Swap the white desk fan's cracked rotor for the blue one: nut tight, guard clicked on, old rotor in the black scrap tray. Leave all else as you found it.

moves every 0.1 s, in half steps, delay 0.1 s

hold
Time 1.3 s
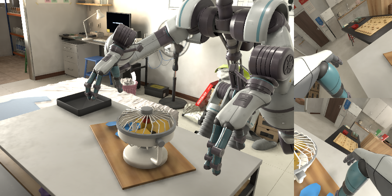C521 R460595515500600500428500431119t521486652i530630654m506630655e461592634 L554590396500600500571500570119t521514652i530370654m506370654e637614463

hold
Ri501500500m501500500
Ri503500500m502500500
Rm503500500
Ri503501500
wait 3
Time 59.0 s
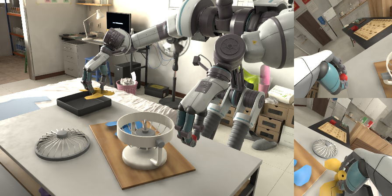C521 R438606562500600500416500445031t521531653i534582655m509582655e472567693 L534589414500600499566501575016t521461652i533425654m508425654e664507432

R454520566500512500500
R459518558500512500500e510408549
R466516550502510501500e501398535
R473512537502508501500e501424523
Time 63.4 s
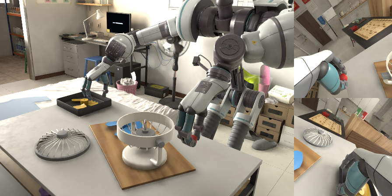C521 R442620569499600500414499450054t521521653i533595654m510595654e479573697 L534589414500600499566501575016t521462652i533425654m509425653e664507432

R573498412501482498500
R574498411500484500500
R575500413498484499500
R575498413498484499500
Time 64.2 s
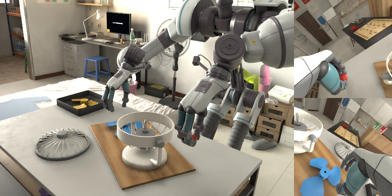C521 R472619534499600500427499431054t521521653i533595654m510596654e476604660 L534589414500600499566501575016t521462652i533425654m509425653e664507432

R547524444501488498500e506532444
R525520471498494499500e507518474
R509508491
hold
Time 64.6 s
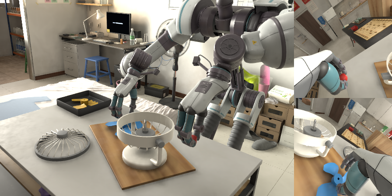C521 R478623526500600500431500427054t521521653i533595654m510596654e477609652 L534589414500600499566501575016t521462652i533425654m509425653e664507432

hold
R496520498t500502500i500498500m499498500
R495538497t501504500i500499500
R496546498t501513499i500494500m499494499
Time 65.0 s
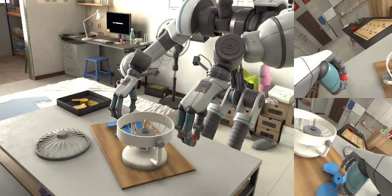C521 R478626526500600500431500428052t521522653i533594654m509594654e478609653 L534589414500600499566501575016t521462652i533425654m509425653e664507432

R498538499t500501500i501500500m500499500
R498528499i500499500
R500520500
R500512500
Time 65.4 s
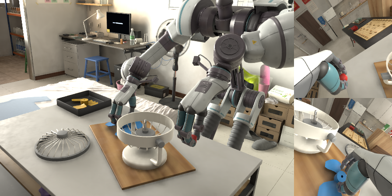C521 R477632526500600500431500428048t521524653i534593654m509593654e481611655 L534589414500600499566501575016t521462652i533425654m509425653e664507432

hold
R500500500t500499500
hold
hold
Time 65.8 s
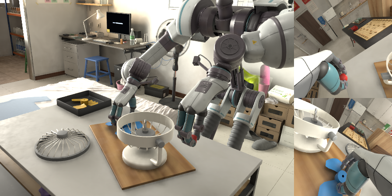C521 R478633526500600500431500427049t521523653i533593654m509593654e481611655 L534589414500600499566501575016t521462652i533425654m509425653e664507432

hold
Rt501502500i500498500m500498500
Rt500505500i500495500m500495500
hold
Rt500504500i500496500m500495500 Lt502480494m500509497
Rt500504500i500496500m500495500
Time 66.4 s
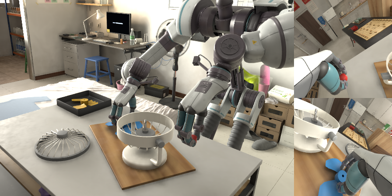C521 R478633526500600500431500427041t521527653i533588654m509589654e481611655 L534589414500600499566501575016t521462652i533425654m509425653e664507432

Ri500496500m500495500
Rt500504500i500496500m500495500
Rt500500501i500495500m501500500
Rt501507499i500497500m500497499
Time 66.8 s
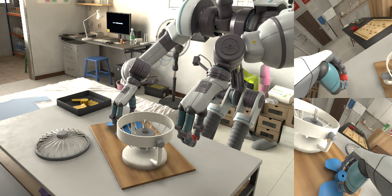C521 R478633526500600500431500428036t521528653i533585655m509584655e481611655 L534589414500600499566501575017t521462652i533425654m509425654e664507432

Rt502522494i499491497m500490496
Rt504536488i498485495m499484493
Rt504537487i498483494m499483493
Rt504537487i498481494m499482493
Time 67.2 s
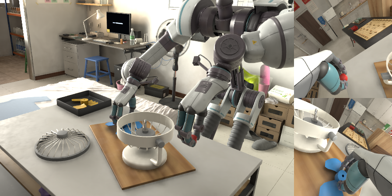C521 R478633526500600500431500427031t521531653i534583654m509583654e481611655 L534589414500600499566501575017t521462652i533425654m509425654e664507432

hold
R498490499
R500450500i497482495
R500408500e466476470
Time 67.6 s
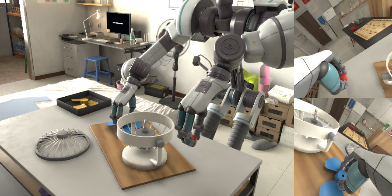C521 R478629526500600500431500428031t521532653i535583654m509583654e480610654 L534589414500600499566501575017t521462652i533425654m509425654e664507432

R500386500
R500382500
R500384500
R502386496
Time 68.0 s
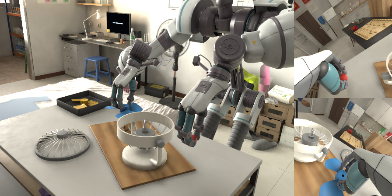C521 R477609526500600499431499428031t521532653i534583654m509583654e474606648 L534589414500600499566501575017t521462652i533425654m509425654e664507432

R508402482503496499500e461470426
R517424461503490499500e452454426
R528456433500480500500e460458423
R538482409500472500500e479480413
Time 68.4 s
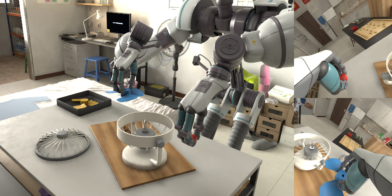C521 R480591519500600500436500423031t521532653i534583654m509583654e463597630 L534589414500600499566501575017t521462652i533425654m509425654e664507432

R543496396500470500500e497498402
R545498393500470500500
R545500393498468499500 Lt503480494m499509496
R545500393498468499500
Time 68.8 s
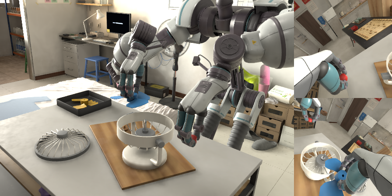C521 R488590500499600501452501412031t521532653i534583654m509583654e463597615 L534589414500600499566501575017t521462652i533425654m509425654e664507432

R544500394498470499500
R545502397498470499500
R540510406498472499500
R532518422497476501500t505536487i497481494
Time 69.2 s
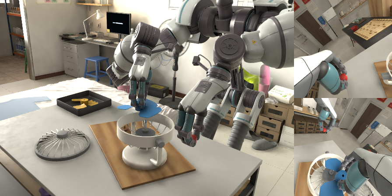C521 R498591477500600501474501403031t521532653i534583654m509583654e467595591 L534589414500600499566501575016t521462652i533425654m509426654e664507432

R518514455
R507506483496496498500
hold
R499502502498500499500
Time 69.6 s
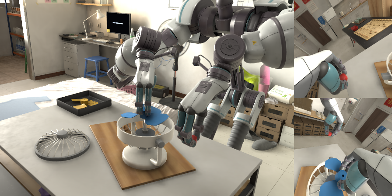C521 R501592471500600500480500402031t521532653i534583654m509583654e469596588 L534589414500600499566501575016t521462652i533425654m509426654e664507432

hold
hold
hold
hold
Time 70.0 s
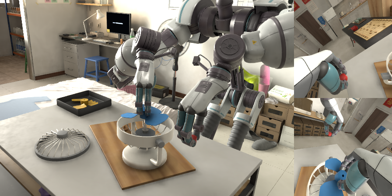C521 R501593470500600500480500402031t521532653i534583654m509583654e469596588 L534589414500600499566501575016t521462652i533425654m509426654e664507432

R499502502
R499510502505500498500
R500516500510500499500
R501518498509500500500
R501516498
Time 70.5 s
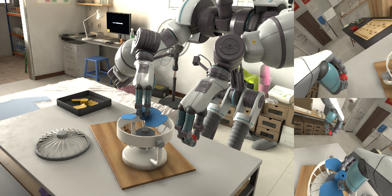C521 R501595471501600504480504402031t521532653i534583654m509583654e469596587 L534589414500600499566501575016t521462652i533425654m509426654e664507432

R500516500
R499516502
R500518500
R500518500e499504511
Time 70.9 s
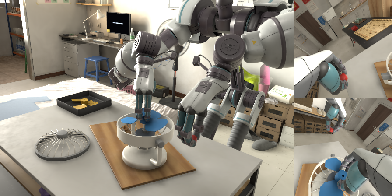C521 R501598471500600505480505402031t522532653i534583654m509583654e470597588 L534589414500600499566501575016t521462652i533425654m509426654e664507432

R500514500
hold
hold
Rt506536487
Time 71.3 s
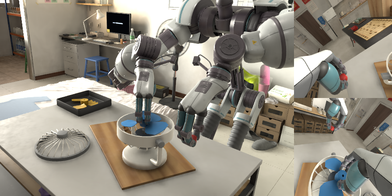C521 R501601471500600505480505402031t522532653i534583654m509583654e470598589 L534589414500600499566501575016t521462652i533425654m509426654e664507432

hold
hold
R499498502
R499496502
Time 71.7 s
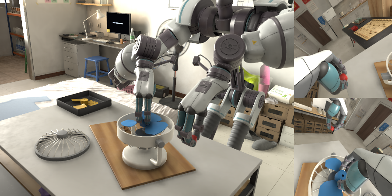C521 R501601471500600505480505402031t523532653i534583654m509583654e470598589 L534589414500600499566501575016t521462652i533425654m509426654e664507432

hold
hold
hold
R502516501
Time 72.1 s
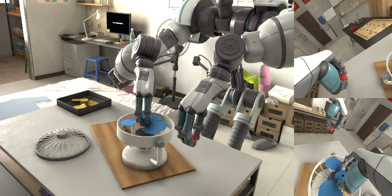C521 R501600471500600505480505402031t523532653i534583654m509583654e470598589 L534589414500600499566501575016t521462652i533425654m509426654e664507432

R502530501
R499532502
R499522502
hold
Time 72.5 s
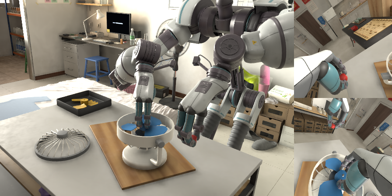C521 R501605471500600505480505402031t523532653i535583654m509583654e471600591 L534589414500600499566501575016t521462652i533425654m509426654e664507432

hold
hold
Rt502528492i497485496m499487496
R499498502t501510498i499495499m500495499
Rt500499500i500501500m500501500
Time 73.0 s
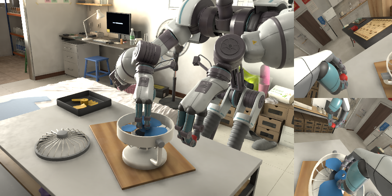C521 R501606471500600505480505402031t523532653i534584655m509583654e471600591 L534589414500600499566501575016t521462652i533425654m509426654e664507432

R499498502
R502496501t500499500
R500490500i500500499m500500499 Lt501480494
R496460503t500497500i500502500m500502500
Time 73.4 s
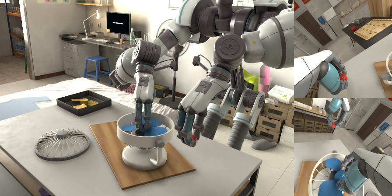C521 R501605471500600505480505402035t523530653i535586655m509585654e471600591 L534589414500600499566501575016t521462652i533425654m509426654e664507432

R487432507t499493500i499506500m500507500
R461436517500506500500t499491500i499510500m500511500
R434466528500512500500t499490500i499511500m500512500
R412492536498518499500t499492500
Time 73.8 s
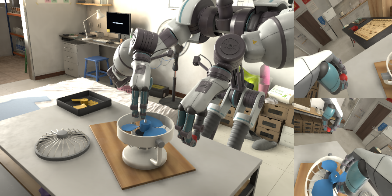C521 R495594473500600505477505403050t522523653i534594655m509593654e468595589 L534589414500600499566501575016t521462652i533425654m509425654e664507432

R403500540498518499500t499495500 L494500506500498500500
R400504541497518501500e476488564 L478502536500486500500
R400502541499516502500 L460504569500474500500
R400502541499518502500 L447506592500468500500e402476487
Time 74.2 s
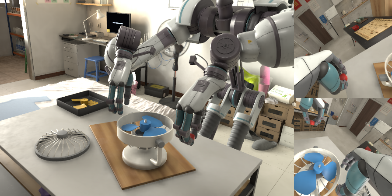C521 R474594482501600503464503407062t522517653i534599655m509599654e462593604 L530590421499600500559501581016t521462652i533425654m509425654e657506431

R400502541497518501500 L444508595500466500500e384476491
R402504542497518501500 L445508593501466498500e378480494
R402504542499516502500 L448508590501462498500e370486499
R403502540499516502500 L451504585500446500500e354484509
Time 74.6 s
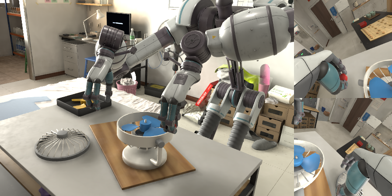C521 R456595489501600502454502411062t521517653i534599655m509599654e460592612 L520591437499600500541500591016t521462652i533425654m509425654e640502430

R403502540499518502500 L454506580498428499500e340486517
R400504541497518501500 L455506578499418497500e335498526
R400504541497518501500 L453506577501416498500e339512535
R402502542499518502500 L454506575501416498500e352514542
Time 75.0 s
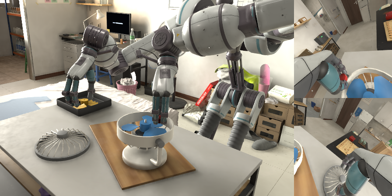C521 R433595499501600501442501418062t521517653i534599655m509599654e458588624 L510592455499600500485500599016t521462652i533425654m509425654e603501434

R412502536499516502500e495492518 L459510575501418498500e357490556
R442498523499510502500e496490520 L463516567499428497500e373466565
R478502511 L468522553499440497500e401478555
L481518531501464498500e447496530
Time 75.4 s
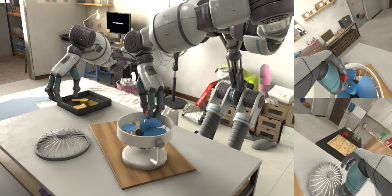C521 R421596504501600500436501423062t521517653i534599655m509599654e457586627 L502595469500600499438501579016t521462652i533425654m509426654e578498445

R504500497499500502500
hold
R502494496
hold
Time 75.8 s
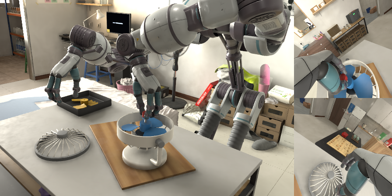C521 R421595503500600500436500423062t521517653i534599655m509599654e456587627 L502596470500600500434500575016t521462652i533425654m509425654e576499447

hold
R499502502
R499502502 L500502500
L500502500
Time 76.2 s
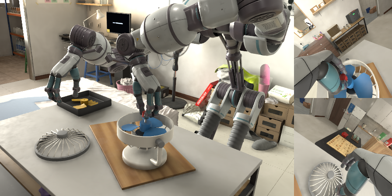C521 R421596504500600500436500423062t521517653i534599655m509599654e456587628 L502596470500600500434500575016t521462652i533425654m509425654e576499447

hold
hold
L496506500
L493512501
L493514501
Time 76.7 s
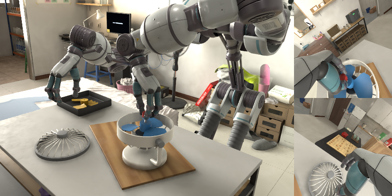C521 R421596504500600500436500423062t521517653i534599655m509599654e456587628 L501597470500600500434500575016t521462652i533425654m509425654e575500447

L496512500
L500512500
L502512501
L502510501
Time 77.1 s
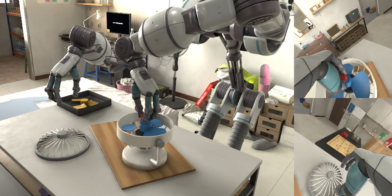C521 R421596504500600500436500423062t521517653i534599655m509599654e456587628 L500599470500600500434500575016t521462652i533425654m509426653e574501447

hold
hold
L500508500m500507498
L499506497
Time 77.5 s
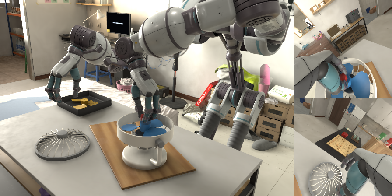C521 R421596504500600500436500423062t521517653i534599655m509599654e457587628 L500600470500600500434500575016t521462652i533425653m509426653e574501447

hold
L501506498
L504506500
hold
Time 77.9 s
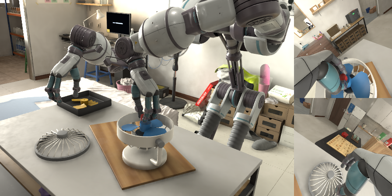C521 R421596504500600500436500423062t521517653i534599655m509599654e457587628 L500599470500600500434500575016t521462652i533425654m509425654e574501447

L504506502
L501506503
hold
L496506503
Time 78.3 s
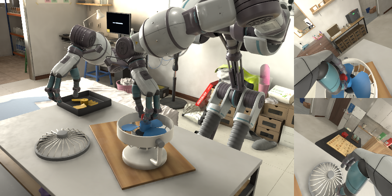C521 R421596504500600500436500423062t521517653i534599655m509599654e457587628 L501599470500600500434500575016t521462652i533425654m509425654e574501447

hold
L496506500
L499508497
L500506496
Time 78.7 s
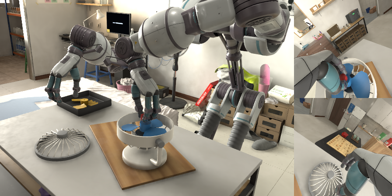C521 R421596504500600500436500423062t521517653i534599655m509599654e456587628 L500599470500600500434500575016t521462652i533425654m509425654e574501447

L501506498
L503508499
hold
L502510501
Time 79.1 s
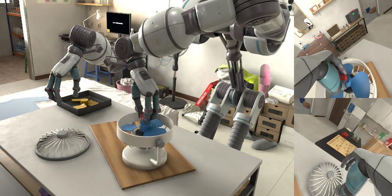C521 R421596504500600500436500423062t521517653i534599655m509599654e456587628 L500600470500600500434500575016t521462652i533425654m509425654e574501447

hold
hold
L501508498
L499506497t503479494m500508497
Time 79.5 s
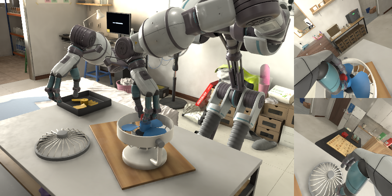C521 R421596504500600500436500423062t521517653i534599655m509599654e457587628 L500600470500600500434500575016t521462652i533425653m509425654e574501447

L498506499
hold
L499506502
L501506503
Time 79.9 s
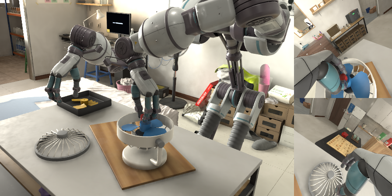C521 R421596504500600500436500423062t521517653i534599655m509599654e456587628 L500599470500600500434500575016t521462652i533425654m509425654e574501447

L503506504
hold
L504506502
hold
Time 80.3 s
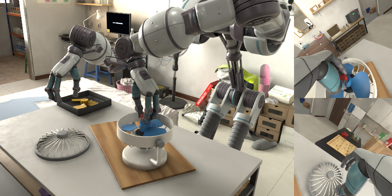C521 R421596504500600500436500423062t521517653i534599655m509599654e456587628 L500599470500600500434500575016t521462652i533425654m509425654e574501447

L503506499
L504506497
L502508496
L500506496
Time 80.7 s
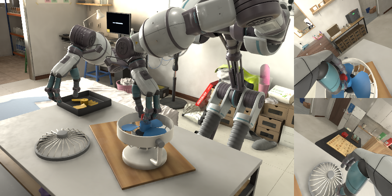C521 R421596504500600500436500423062t521517653i534599655m509599654e457587628 L501600470500600500434500575016t521462652i533425654m509426654e574501447

hold
L497506496
L496506498e496498503
L496506500e495496504
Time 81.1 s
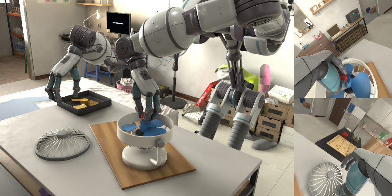C521 R421596504500600500436500423062t521517653i534599655m509599654e457587628 L500600470500600500434500575016t521462652i533425654m509425654e574501447

L499506502
L501508503
hold
hold
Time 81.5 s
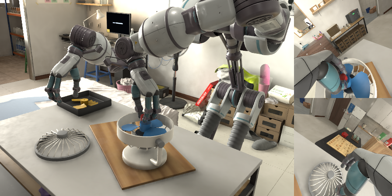C521 R421596504500600500436500423062t521517653i534599655m509599654e457586628 L500600470500600500434500575016t521462652i533425654m509425654e574501447

L502510501
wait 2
L500508500
L496506498
L499506497
L502506496
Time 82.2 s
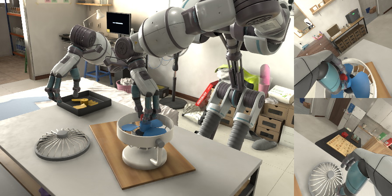C521 R421596504500600500436500423062t521517653i534599655m509599654e457586628 L500600470500600500434500575016t521462652i533425654m509425654e574501447

L505506498
L507506499
L506506501
L504506505
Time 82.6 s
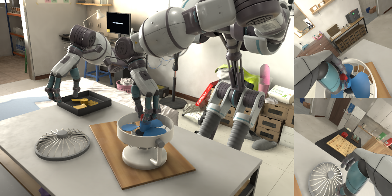C521 R421596504500600500436500423062t521517653i534599655m509599654e457586628 L501600470500600500434500575016t521462653i533425654m509426654e574501447

L502506505
L501506507
L497506505
hold
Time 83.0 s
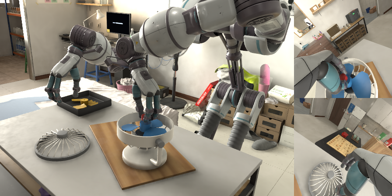C521 R421596504500600500436500423062t521517653i534599655m509599654e457586628 L501600471500600500434500575016t521462652i533425654m509425654e574501447

L495506502
L494506499
L495506497
L498506495
